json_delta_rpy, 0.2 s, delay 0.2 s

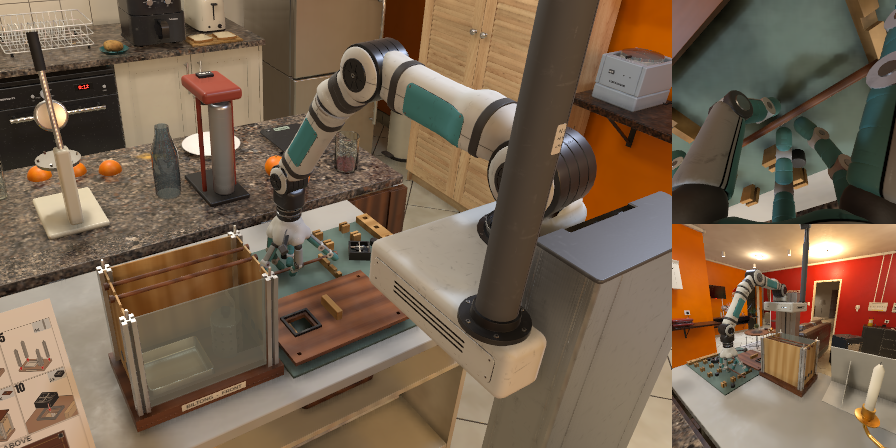R 662 80 32, 0 0 -100, 100 0 0, 22, tips 0 -19 147, 113 -37 129, 11 15 147, -11 15 147, -113 -37 129. Base. Camera -428 679 935, 70 -47 -53, -53 -84 5

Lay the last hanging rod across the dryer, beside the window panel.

{"arm": {"grip": 0.06, "thumb": {"thumb_x": 0.0, "thumb_y": 4.0, "thumb_z": 0.0}, "middle": {"middle_x": -2.0, "middle_y": -3.0, "middle_z": 0.0}, "ring": {"ring_x": 2.0, "ring_y": -3.0, "ring_z": 0.0}}}
